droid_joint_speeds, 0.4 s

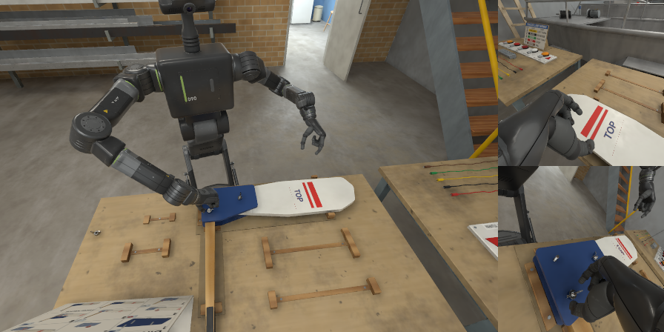R joints 89 28 -127 87 -39 40 90, 394 -76 88, 0 0 -100, -39 92 0, 21, tips 15 22 125, 15 72 125, 6 44 74, -10 40 66, -21 39 59. L joints -41 43 40 132 51 -55 59, 327 412 214, 37 -46 -81, -77 -64 1, 32, tips 15 -14 124, 15 -79 125, 6 -44 75, -10 -41 66, -21 -39 60. Torso joints 365. Base. Camera 968 -92 863, -68 23 -70, 32 95 0

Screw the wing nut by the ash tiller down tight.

[-0.07, -0.02, 0.01, -0.06, 0.00, -0.01, -0.04, 0.90, 0.001, 0.006, -0.001, 0.001, -0.006, -0.001, 0.001, -0.001, 0.003, -0.002, 0.000, -0.001, -0.001, 0.000, 0.002, 0.00, 0.00, 0.00, 0.00, 0.00, 0.00, 0.00, 0.67, 0.000, 0.000, 0.000, 0.000, 0.000, 0.000, 0.000, 0.000, 0.000, 0.000, 0.000, 0.000, 0.000, 0.000, 0.000, 0.000, 0.000, 0.000, 0.000]
